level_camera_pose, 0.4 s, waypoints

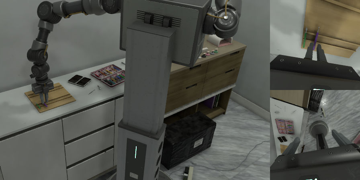R 312 556 1660, 0 100 0, 91 0 -41, 110. L -464 1012 1411, 0 100 0, 78 0 62, 14. Base. Camera 1828, 3 54 84, 100 -6 0
R578639665500600500591500459110 L384753603500600500578500562014 B500500500

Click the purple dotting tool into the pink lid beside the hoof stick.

L384757602500600500578500562014
